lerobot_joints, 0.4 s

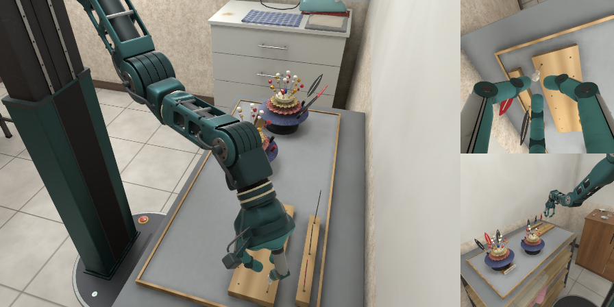R joints 31 40 54 -11 -48 -158, 594 -318 125, 14 -1 -99, -67 74 -10, 21, tips 0 -19 152, 16 9 153, -16 9 153. Torso joints 792. Base. Camera 638 -674 675, -24 74 -63, 95 30 -1
{"j1.pos": 31.2, "j2.pos": 39.7, "j3.pos": 53.6, "j4.pos": -10.7, "j5.pos": -48.3, "j6.pos": -157.6, "grip.pos": 14, "thumb_x.pos": 0.0, "thumb_y.pos": -18.9, "thumb_z.pos": 152.5, "index_x.pos": 16.2, "index_y.pos": 9.4, "index_z.pos": 152.5, "middle_x.pos": -16.2, "middle_y.pos": 9.3, "middle_z.pos": 152.7, "t1.pos": 791.8, "forward.pos": 0.0, "left.pos": 0.0, "turn_left.pos": 0.0}

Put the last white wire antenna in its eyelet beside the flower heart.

{"j1.pos": 31.2, "j2.pos": 41.9, "j3.pos": 43.1, "j4.pos": -12.6, "j5.pos": -39.7, "j6.pos": -155.1, "grip.pos": 14, "thumb_x.pos": 0.0, "thumb_y.pos": -18.9, "thumb_z.pos": 152.5, "index_x.pos": 16.8, "index_y.pos": 9.0, "index_z.pos": 152.6, "middle_x.pos": -16.1, "middle_y.pos": 10.0, "middle_z.pos": 152.8, "t1.pos": 791.8, "forward.pos": -0.1, "left.pos": 0.0, "turn_left.pos": 0.0}
